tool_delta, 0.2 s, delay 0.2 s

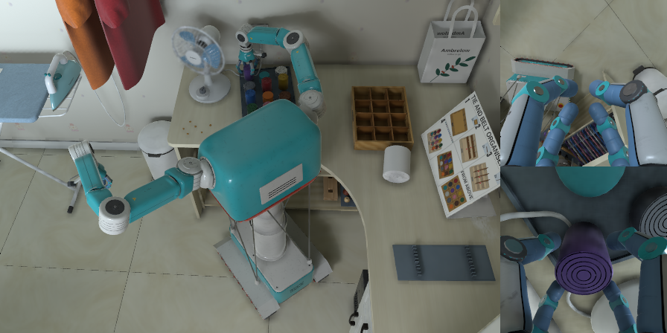R -115 1556 1709, -1 100 0, -90 -1 -43, 59, tips 0 -36 123, 36 0 123, 0 36 123, -36 0 123. L -663 1423 951, 0 100 -1, -100 0 6, 20, tips 0 17 123, 17 0 123, 0 -17 123, -17 0 123. Base. Camera 1621, -6 81 58, 100 7 0

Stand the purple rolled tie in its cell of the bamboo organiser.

R500500500500500500490t500505500i495500500m500495500r505500500 L500500500500500500499i500500500m500500500r501500500 B500500500
